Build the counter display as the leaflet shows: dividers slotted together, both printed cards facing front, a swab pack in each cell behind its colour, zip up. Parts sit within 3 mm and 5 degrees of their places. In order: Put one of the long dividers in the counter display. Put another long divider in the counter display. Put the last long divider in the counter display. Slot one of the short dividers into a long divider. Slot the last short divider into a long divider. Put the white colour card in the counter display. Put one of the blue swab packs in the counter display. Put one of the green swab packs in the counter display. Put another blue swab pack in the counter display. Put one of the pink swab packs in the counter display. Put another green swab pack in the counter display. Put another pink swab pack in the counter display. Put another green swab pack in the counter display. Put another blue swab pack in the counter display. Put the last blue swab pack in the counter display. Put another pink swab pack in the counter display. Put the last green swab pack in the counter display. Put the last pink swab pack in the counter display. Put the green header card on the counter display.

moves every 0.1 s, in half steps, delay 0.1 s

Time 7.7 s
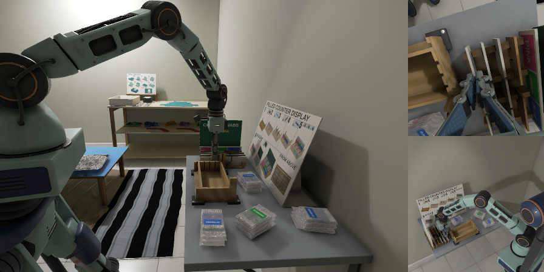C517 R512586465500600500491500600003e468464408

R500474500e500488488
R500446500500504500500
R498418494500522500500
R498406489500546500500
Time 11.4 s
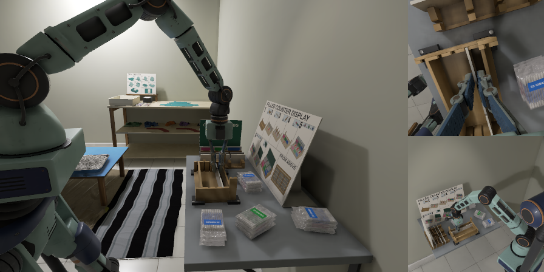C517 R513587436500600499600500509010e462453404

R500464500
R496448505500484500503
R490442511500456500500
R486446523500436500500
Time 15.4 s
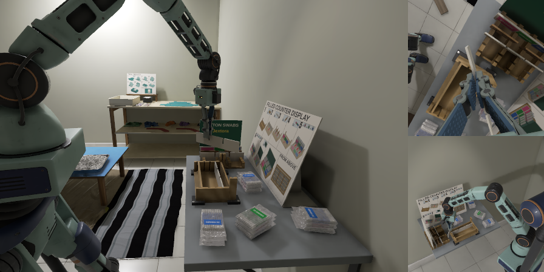C517 R503558453501600500567499574003e453441399

R515542431498576501500
R522556438498574501500
R521558455500564500500
R518548472500550500500
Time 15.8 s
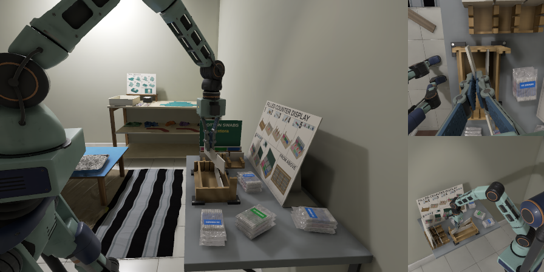C517 R506568438499600500597501526003e453439398

R509528487499528498500
hold
hold
hold
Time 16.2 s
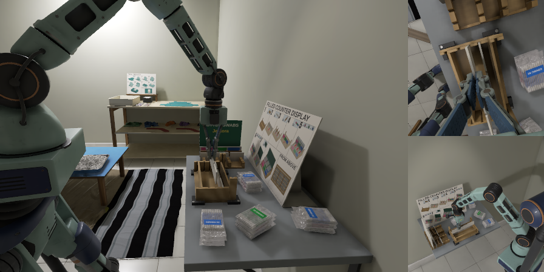C517 R508573436500600500600500508003e454442400

R499510498
R499518498499500503500
R500520500e515512497
R503520501
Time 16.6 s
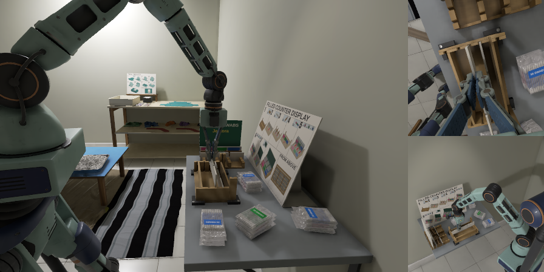C517 R508576436499600499600501509003e456444400

R499532498
R500544500
R500544500
R500536500
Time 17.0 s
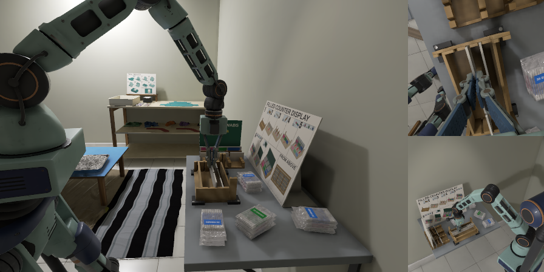C517 R508584436499600499600501509003e460449402

R500520500
hold
hold
R498502501500500500510
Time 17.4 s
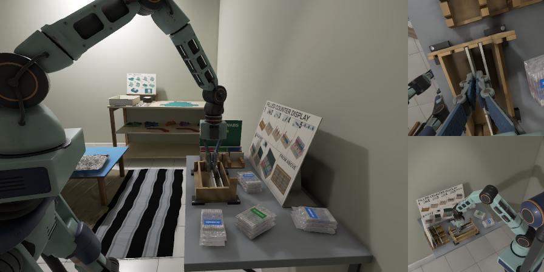C517 R508586436499600499600501509003e461450403

R498502501500500500504
hold
R500500500
R500486500
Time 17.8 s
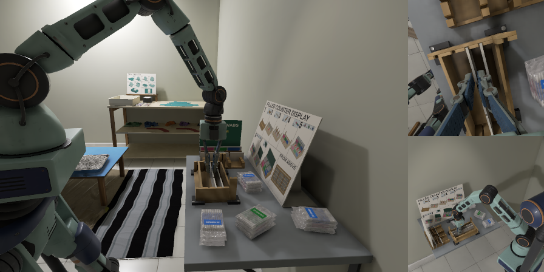C517 R507587436499600499600501509010e461450403

R500464500
R499448506500484500500
R498444516500454500500
R499448532500434500503
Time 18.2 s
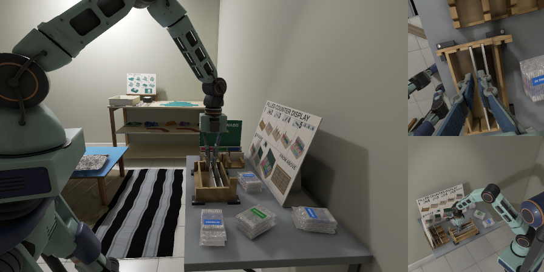C517 R507577437499600499597501525010e457445400

R499452546500428500500
R499464558500428500500
R501476568500428500500
R502490577500428500500
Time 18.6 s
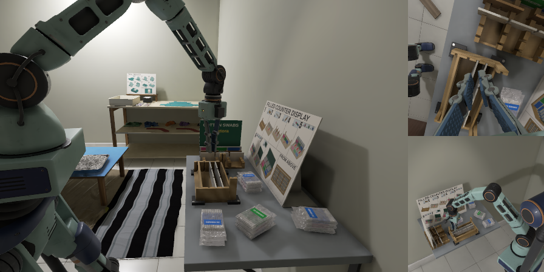C517 R508568450500600499569501572013e458445401

R505504585500428500500e528546525
R505518589500428500500
R510532589502428499500
R507538581503434501500
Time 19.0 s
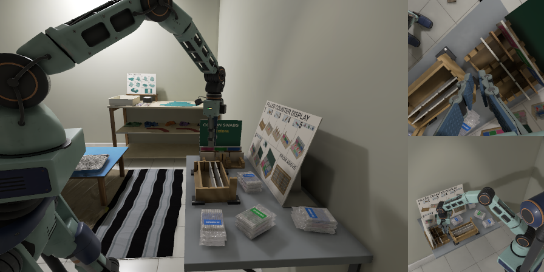C517 R509571466500600499527501596013e462454406

R506538558502446499500
R506528534502462499500
R503512515
R501502502
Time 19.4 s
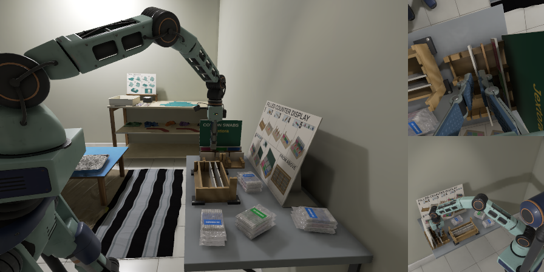C517 R511578478499600499491501600013e467468413

R499500498502500499500
hold
hold
R500518500
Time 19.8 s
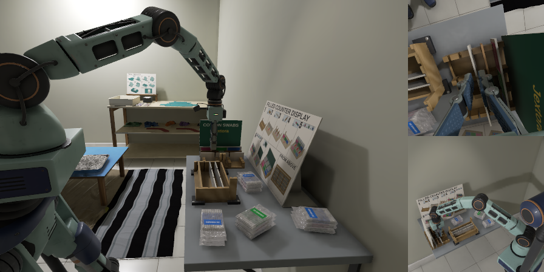C517 R511578478500600500491500600013e467467413

R500536500
R500540500
R501530502
R500518500
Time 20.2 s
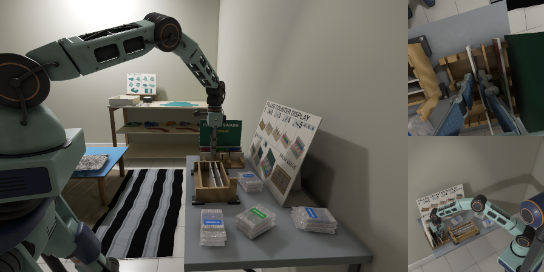C517 R511584478500600500491500600013e467471414

R500508500500500500487
R500502500
hold
hold
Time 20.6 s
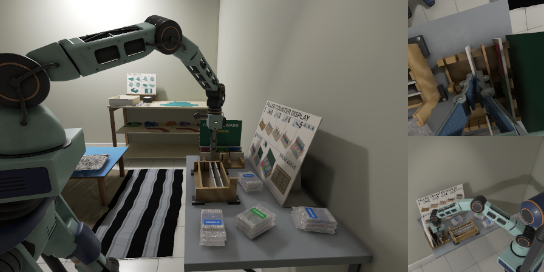C517 R511586478500600500491500600003e468472415

hold
R500500500
R500496500
R500476500
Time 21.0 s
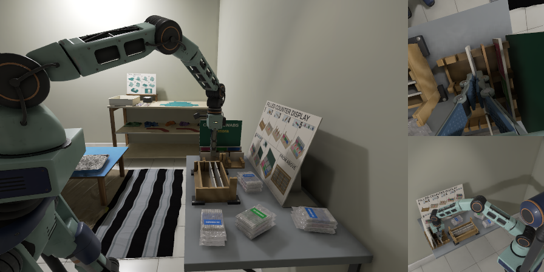C517 R511586478500600500491500600003e468472415

R498454497500498500500
R488446477500484500500
R477450453500466500500
R473456432500448500500
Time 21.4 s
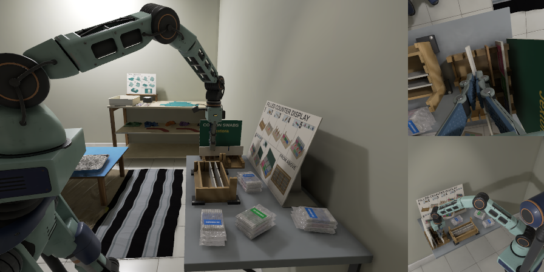C517 R508576473500600500478500598003e466461409

R473466417498434501500
R477476413498430501500e505446423
R481482408498428501500e506454420
R488486403498426501500e504462421
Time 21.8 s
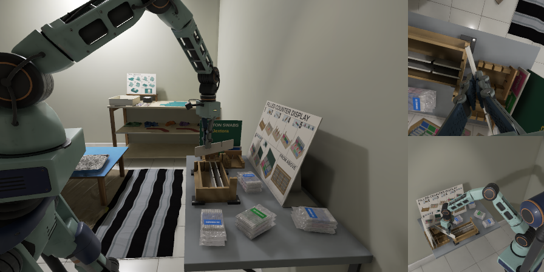C517 R502569454501600501432500573003e465448392

R493490404498428501500e502470422
R498496401498428501500e504476421
R503502398498428501500e504482421
R510508398498428501500e507492422
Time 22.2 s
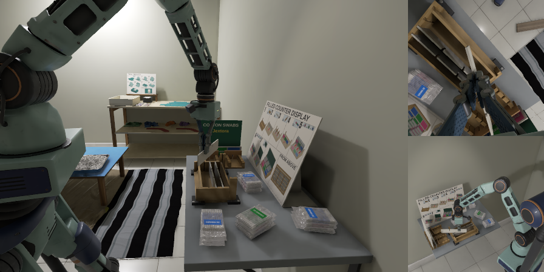C517 R501568432500600501404500526003e465442374

R516514399497432499500e509498425
R516520418498456501500
R514522444498480501500
R508512471
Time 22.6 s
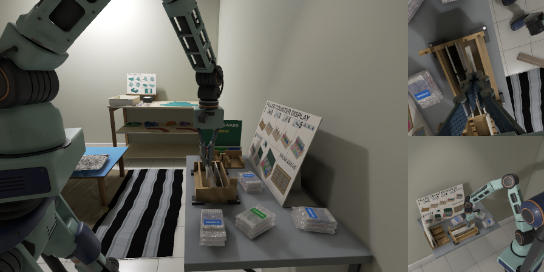C517 R503572415499600501400499493003e466442362

hold
R500500500
hold
hold
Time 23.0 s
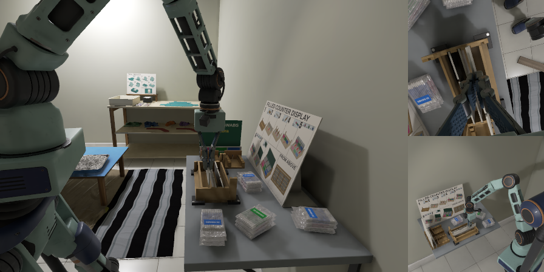C517 R504573413500600500400500491003e467442361

hold
R502508503
R502518506502500499500
R502520506
R501520502
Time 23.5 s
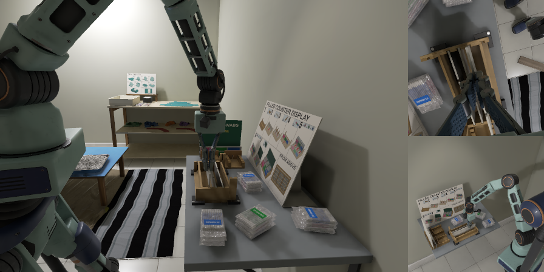C517 R504575414500600500400500491003e468444362

R502532499
R501544502
R501544502
R501536502
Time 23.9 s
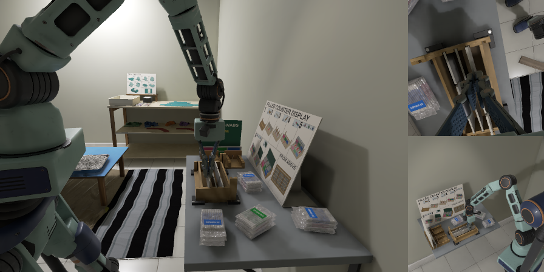C517 R504582414500600500400500491003e471447364

R500522500
hold
hold
R500506500500500500510
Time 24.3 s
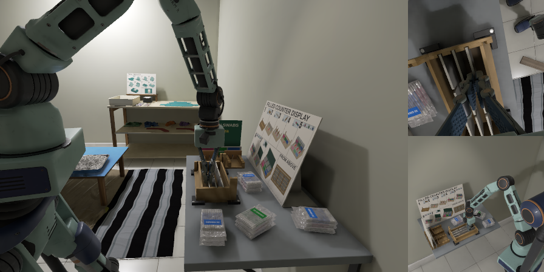C517 R504586414500600500400500491003e473449365

R500506500500500500504
R500504500
hold
R500484500
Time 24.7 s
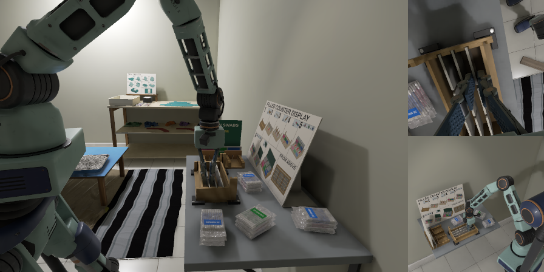C517 R504587414500600500400500491010e473450366

R500460500
R499442520501484497503
R499440558502458492500
R501450590500440486500
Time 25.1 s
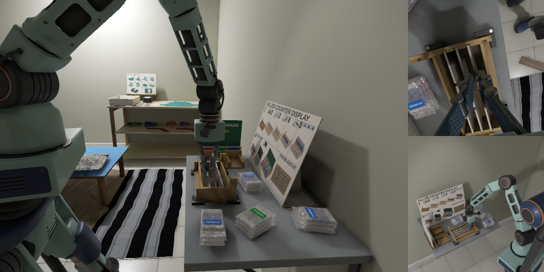C517 R504579416501600501401501486013e470446364

R498462611498430482500e497502543
R496472619498426482500
R496484624495428482500
R497496625494430480500
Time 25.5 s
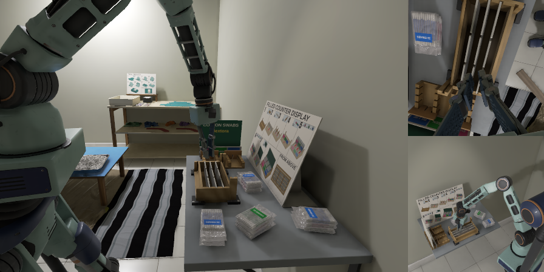C517 R504570442513599504426512434013e469447377

R496506626493432481500
R496514624490432480500
R497522621489432479500
R496528605489436479500e499552572
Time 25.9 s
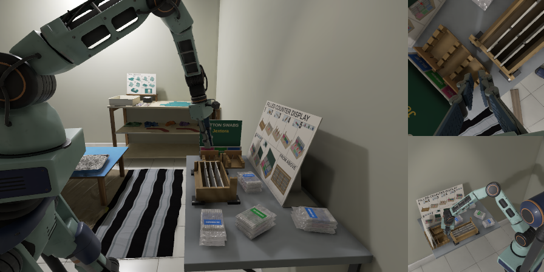C517 R504571466523597505465514407013e471454391

R497530580490442480500
R500524548493460485500
R502510518497484492500
hold
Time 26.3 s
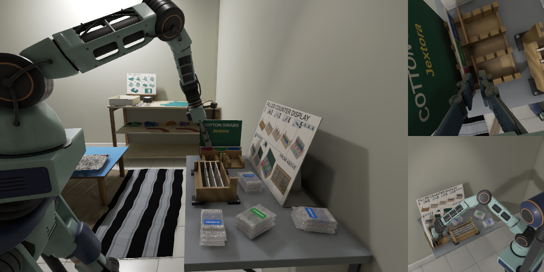C517 R504577484532594509507506400013e470464404

R501500497
hold
R499510498
R498524497
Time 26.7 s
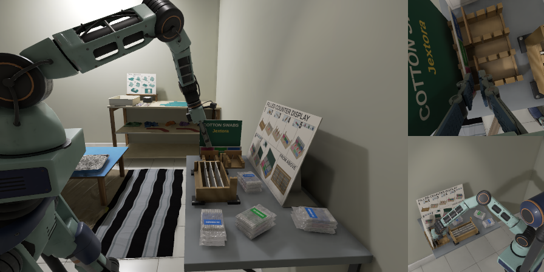C517 R504577484533594509509506401013e470464405

R495532496
R497528499
R500518500
R500510500
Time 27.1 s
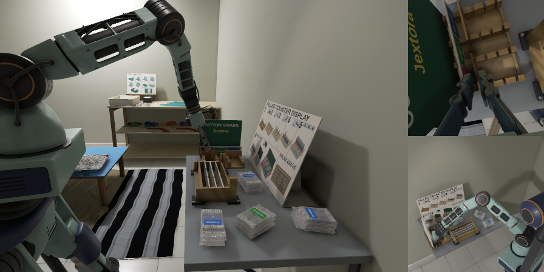C517 R504583484533594509509506401013e471466406

R500504500500500500487
hold
hold
hold
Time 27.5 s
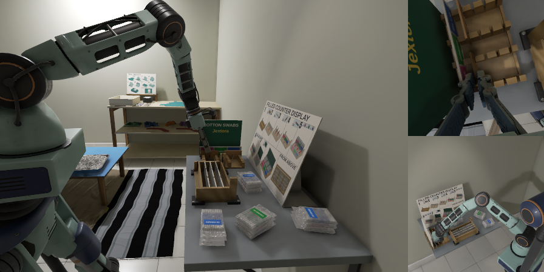C517 R504584484533594509509506401004e471467407

hold
hold
R499486503
R499462503
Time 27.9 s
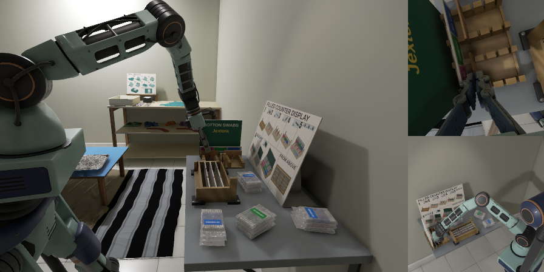C517 R504584483533594508509506401003e471467407

R493446485
R481444455
R475456421500500500500e492434436
R476464399
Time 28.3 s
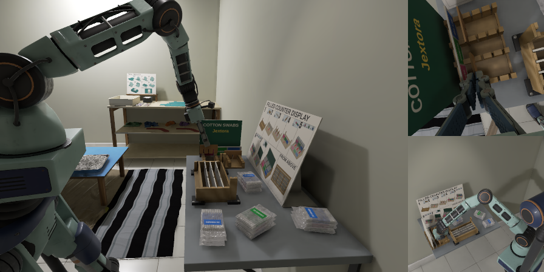C517 R502575479534594509509507401003e469458401

R483474389495500503500
R494480383494500502500
R511490384
R529500386496502500500
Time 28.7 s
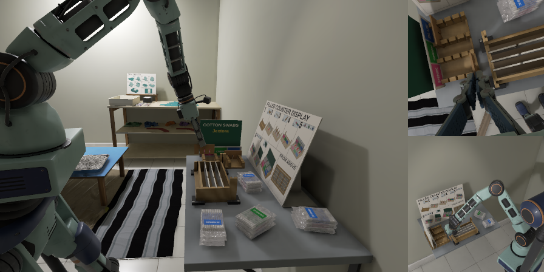C517 R497568456534594508509505401003e464444386

R538508404e501486442
R537516431
R527516461
R512508485497500499500
